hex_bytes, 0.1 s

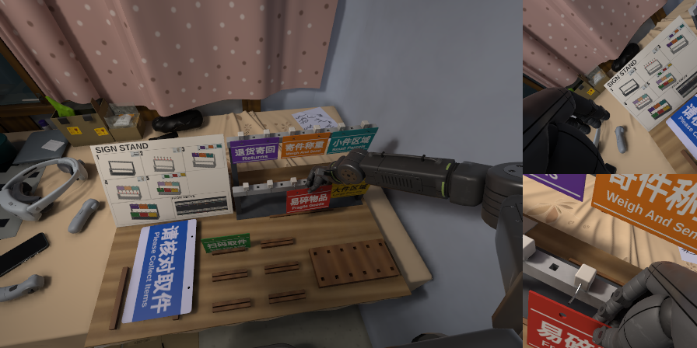R 155 618 454, -33 92 -21, -11 18 98, 0, tips 13 34 104, 20 43 106, 4 44 105, -8 36 47, -19 35 43. L -411 239 81, 0 100 0, 14 0 -99, 81, tips 13 10 103, 18 -89 104, 3 -90 105, -11 -90 102, -24 -88 86. Base. Head -8 50. Camera 820, 0 77 64, 100 0 0

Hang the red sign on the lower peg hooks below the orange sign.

80281B7F2800800800FFF800800800800800800800800800800800800800800800800800800800800800000800800800800800800800800800800800800800800800800800800800800
